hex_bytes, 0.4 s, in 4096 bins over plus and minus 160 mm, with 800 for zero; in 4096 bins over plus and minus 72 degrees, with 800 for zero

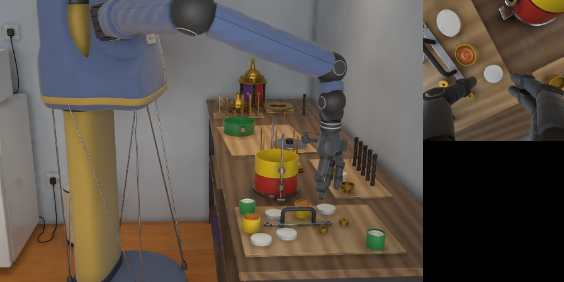R 348 591 1481, 1 100 1, 50 -1 87, 67, tips 0 -46 176, 15 44 178, -15 44 178. Base. Camera 677, 0 29 96, 100 0 0

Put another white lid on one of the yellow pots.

7F87DFA008008008008E2800800800800800800800800800800800800
